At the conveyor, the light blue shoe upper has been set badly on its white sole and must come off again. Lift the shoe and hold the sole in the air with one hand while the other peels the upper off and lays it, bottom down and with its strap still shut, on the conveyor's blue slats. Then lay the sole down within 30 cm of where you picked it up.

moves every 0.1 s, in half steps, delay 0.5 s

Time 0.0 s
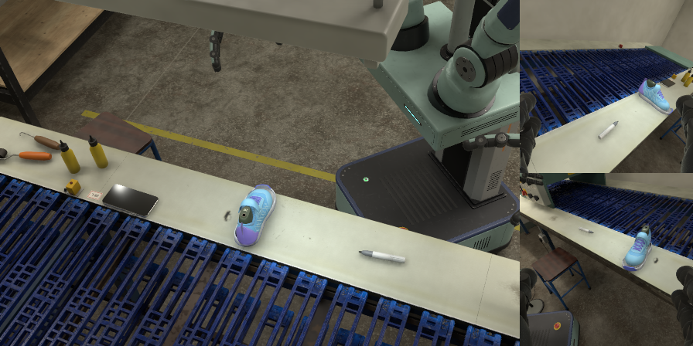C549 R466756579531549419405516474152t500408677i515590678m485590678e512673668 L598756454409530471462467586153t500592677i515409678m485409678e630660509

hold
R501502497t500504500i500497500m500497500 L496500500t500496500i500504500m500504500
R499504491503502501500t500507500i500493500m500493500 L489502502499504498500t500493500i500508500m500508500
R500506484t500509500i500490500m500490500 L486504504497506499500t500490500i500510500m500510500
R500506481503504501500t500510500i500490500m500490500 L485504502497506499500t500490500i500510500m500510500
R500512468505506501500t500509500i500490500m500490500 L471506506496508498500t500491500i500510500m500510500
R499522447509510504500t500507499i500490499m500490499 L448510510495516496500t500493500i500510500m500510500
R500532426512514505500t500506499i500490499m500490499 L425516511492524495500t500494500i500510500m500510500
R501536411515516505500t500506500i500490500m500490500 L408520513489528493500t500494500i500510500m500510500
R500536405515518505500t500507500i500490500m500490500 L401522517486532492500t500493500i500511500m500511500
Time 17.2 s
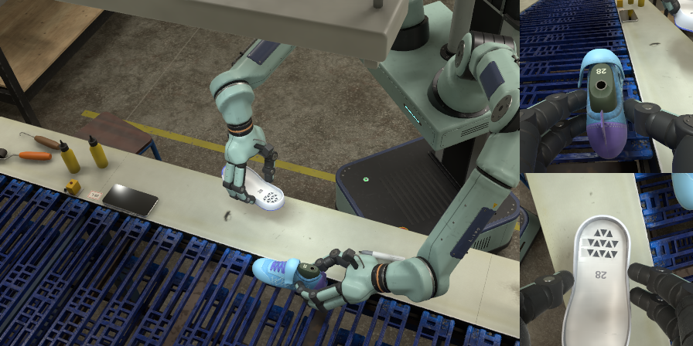C549 R467795492509598481433492426061t500452676i515533678m485538678e518720574 L497810428419549532538502593035t500528675i515472677m485471677e602717453

hold
hold
L501500502t500485495i500512496m500511497
Lt500495499i500504499m500504499
Lt500501500i500499500m500499500
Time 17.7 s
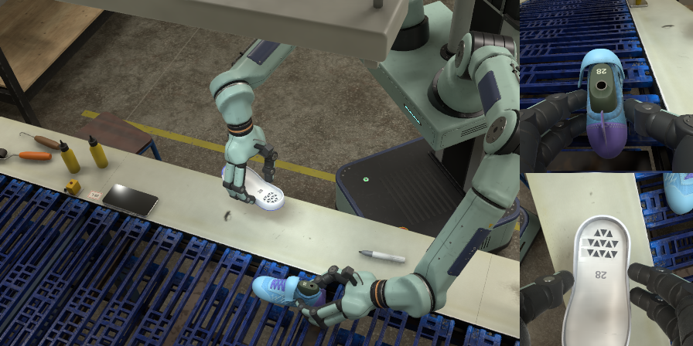C549 R467795492509598481433492426061t500452676i515533678m485538678e518721574 L497819427419549530536503593035t500528675i515472677m485471677e601724450

hold
hold
Lt500500499i500500499m500500499
Lt500502500i500499500m500498500
Lt500507500i500493500m500494500
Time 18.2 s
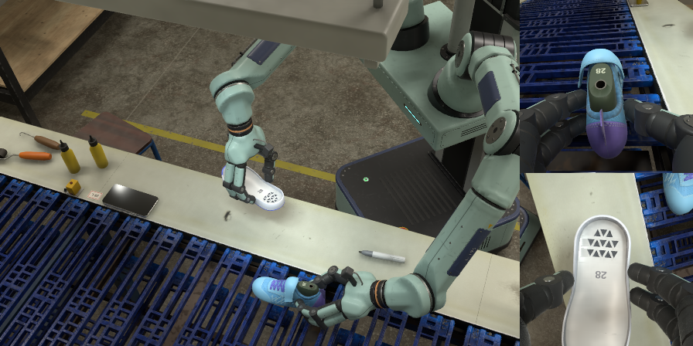C549 R467795492509598481433492426061t500452676i515533678m485538678e518721574 L497819427419550530536503593038t500530676i515470678m485469677e601724450

Lt500510501i500491500m500491501
Lm500493501
Lt500503501i500497500m500498501
hold
R500500500 L502498499t500502500i500498500m500499500
R500506500500504500500 L510490497t500506500i500494500m500495500
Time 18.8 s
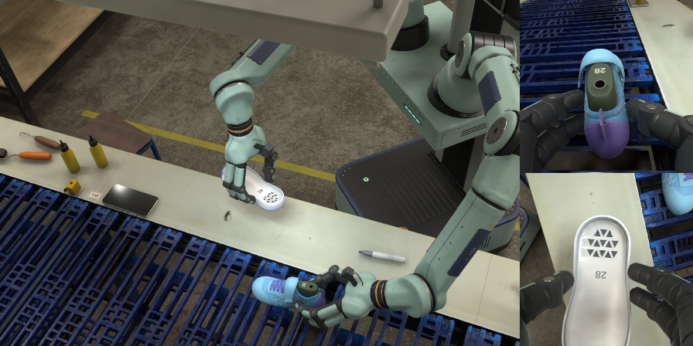C549 R467795492509598481433492426061t500452676i515533678m485538678e518721574 L497819427418549530536503593049t500536676i515465678m485464677e601724450

R498516501500508500500 L521480492t500509500i500491500m500491500
R497530499502514499500 L537466488t500511500i500489500m500489500
R496548498503522498500 L548454483t500511500i500490500m500489500
R494562497502530496500 L555442479t500507500
R493568500504534495500 L555430479i500496500
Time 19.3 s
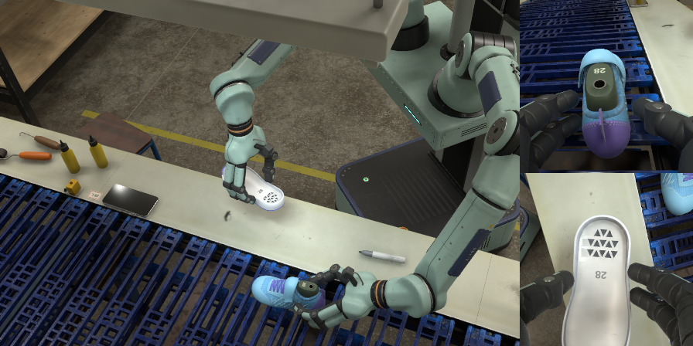C549 R467796492509598481433492427061t500452676i515533678m485538678e518721574 L497818426418549530536503593063t500543676i515458678m485458678e601724451

R493564500502532496500 L552422481
R495554499502526496500 L548422483
R496536498501518497500 L543430486
R495526499502512499500 L535442489
R497518499500510500500 L523458491
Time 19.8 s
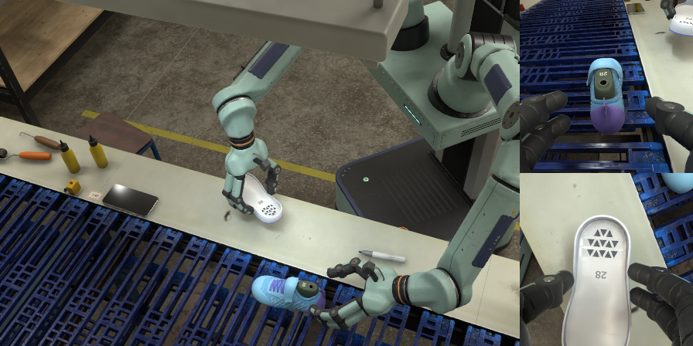C549 R466809492507598482418496443061t500452676i515533678m485538678e517728572 L510805422418549530536503593089t500556677i515445678m485445678e609713454

R497514499500508500500 L515474494
L508488498
R500502500
L500498500
hold
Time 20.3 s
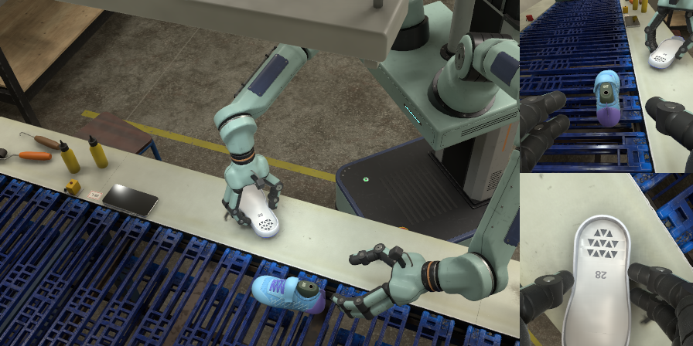C549 R465819492507598483409499458061t500452676i515533678m485538678e516735571 L520788418418550530536503593089t500556677i515445678m485445678e615702459

Rt500519497i500486497m500487498
Rt500507499i500495499m500496499
Rt500499500i500501500m500501500
hold
Rt500499500
Rt500499500i500501500m500501500
Rt500497500i500502500m500503500
Rt500493500i500509500m500509500
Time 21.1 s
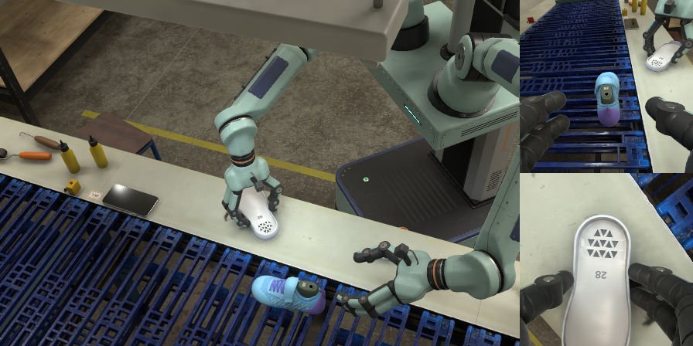C549 R465819491506598483409499459065t500450676i515535678m485540678e516735571 L521787418418549530536503593089t500556677i515445678m485445678e615701459

Rt500493500i500512500m500509500
Rt500497500i500512500
R500496500
R500484500t500498500i500507500m500505500
R501466502t500494500i500509500m500508500
R504450507497500502500t500491500i500510500m500510500
R507440512493500504500t500489500i500511500m500511500
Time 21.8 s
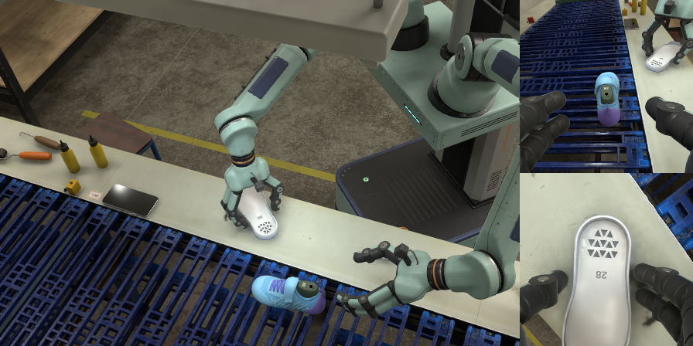C549 R465820491506598483409499459081t500443676i515545678m485548678e516735571 L521787418418549530536503593089t500556677i515445678m485445678e615701459

R510440517491500505500t500492500i500509500m500509500e531402514
R512454521491500508500t500496500e533406517
R515466521489500509500t500499500
R519472524488500507500t500501500
R517472525488500507500t500502500
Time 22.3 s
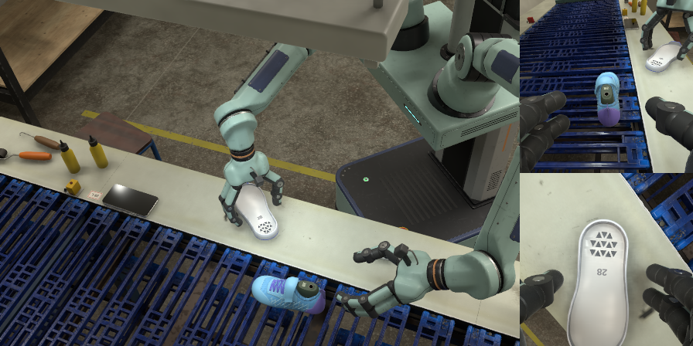C549 R465812492505598481409497459100t500436676i515558679m485558678e519723572 L521787418418549530536503593089t500556677i515445678m485445678e615701459

R516470528487500510500t500502500
R521468532484500512500
R526464536482500513500
R526462540480500514500
R527462542479500515500
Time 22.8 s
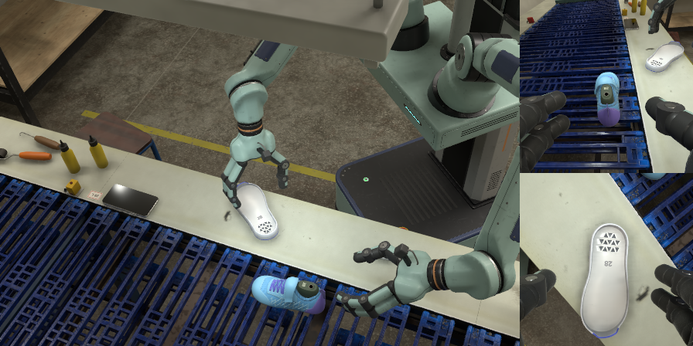C549 R469801497499596471409486460111t500431677i515565679m485565678e526700579 L521787418418549530536503593089t500556677i515445678m485445678e615701459

R522468538481500511500
R515476526488500507500
R508488514495500503500
R505496504498500501500
hold
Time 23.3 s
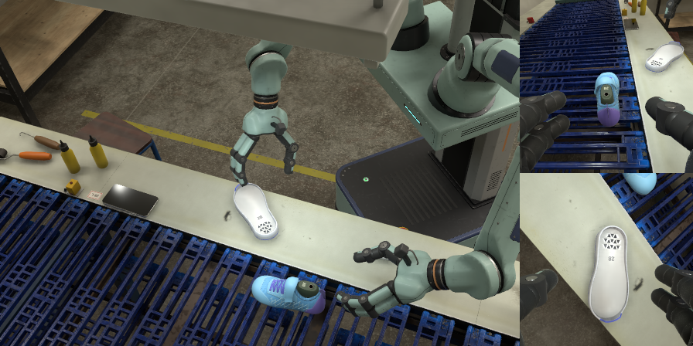C549 R475792506487588455412469464110t500432677i515565679m485565678e531679596 L521787418418549530536503593089t500556677i515445678m485445678e615701459

R497500499
hold
hold
hold
hold
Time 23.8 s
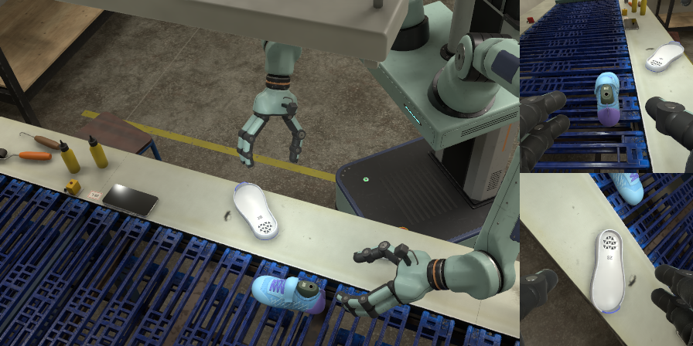C549 R478787511483584448414462467110t500432677i515565679m485565678e531674604 L521787418418549530536503593089t500556677i515445678m485445678e615701459

hold
hold
hold
hold
hold
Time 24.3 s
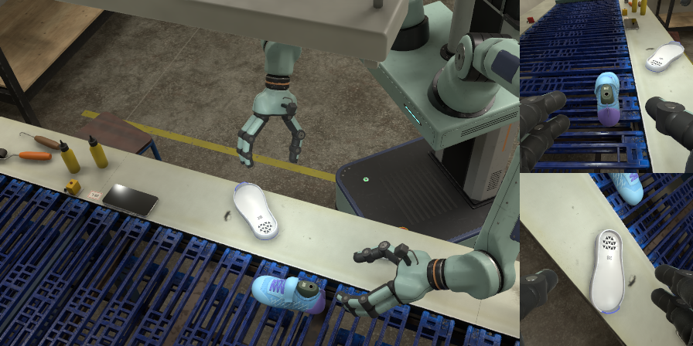C549 R478787510483584448414462467110t500432677i515565679m485565678e531674603 L521787418418549530536503593089t500556677i515445678m485445678e615701459

hold
hold
hold
hold
hold
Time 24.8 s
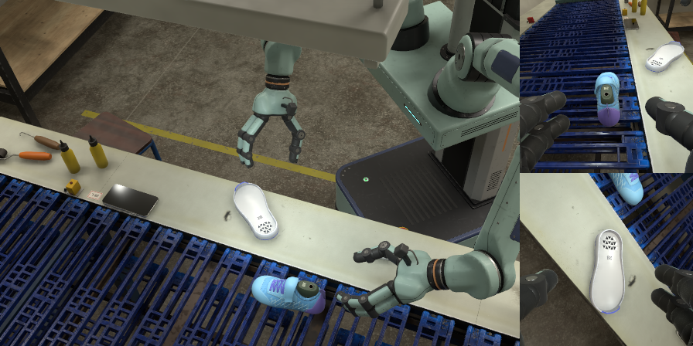C549 R478787510483584448414462467110t500432677i515565679m485565678e531674603 L521787418418549530536503593089t500556677i515445678m485445678e615701459

done
